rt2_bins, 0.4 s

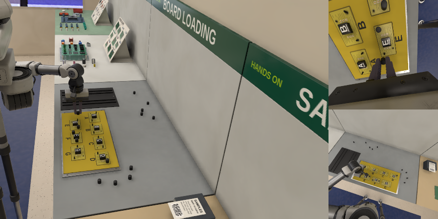R 487 183 917, 0 1 -100, -100 2 0, 14. Base. Camera 410 -1251 1729, 32 82 -48, 95 -32 9

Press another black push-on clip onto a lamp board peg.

0 126 127 126 126 128 128 254 128 128 128
